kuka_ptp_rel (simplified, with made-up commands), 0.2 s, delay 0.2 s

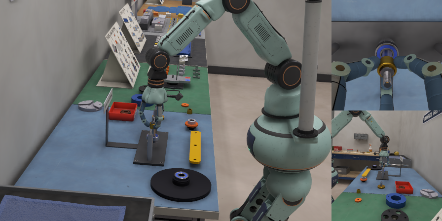R joints -21 30 99 -3 45 -37, 474 189 961, 1 1 -100, 49 87 1, 22, tips 0 -19 146, 17 10 146, -16 9 146. Torso joints 301. Base. Camera 353 1841 1648, 4 -93 -36, -100 -7 6

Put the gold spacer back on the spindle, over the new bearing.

PTP_REL {A1 0.02, A2 0.45, A3 0.09, A4 -0.03, A5 -0.54, A6 0.02}
GRIP(7.5)
